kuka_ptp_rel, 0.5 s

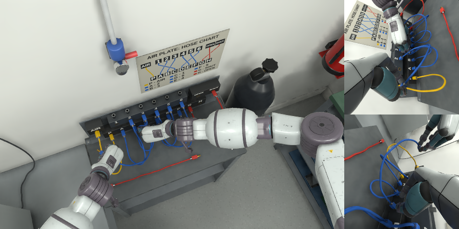R joints 86 28 -103 86 46 -21 -12, 788 55 875, 59 -1 -81, 8 100 4, 8, tips 22 38 153, 24 78 155, 8 55 97. L joints 65 61 -71 111 33 -42 -2, 717 265 959, 51 30 -80, -55 84 -3, 1, tips 22 -43 153, 24 -74 154, 9 -56 78. Torso joints 546. Base. Camera 347 153 2059, 36 -17 -92, -37 -93 2

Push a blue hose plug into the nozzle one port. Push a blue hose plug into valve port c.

R: PTP_REL {A1 -2.16, A2 9.40, A3 7.15, A4 14.57, A5 -10.17, A6 -12.37, A7 10.71}
R: GRIP(6.8)
R: SET_middle({middle_x 0.4, middle_y -1.3, middle_z -3.0})
L: PTP_REL {A1 5.46, A2 -0.29, A3 -5.80, A4 -2.28, A5 13.86, A6 5.27, A7 -19.06}
L: GRIP(0.0)
L: SET_thumb({thumb_x 0.1, thumb_y -1.0, thumb_z -1.1})
L: SET_index({index_x 0.3, index_y 1.0, index_z -0.3})
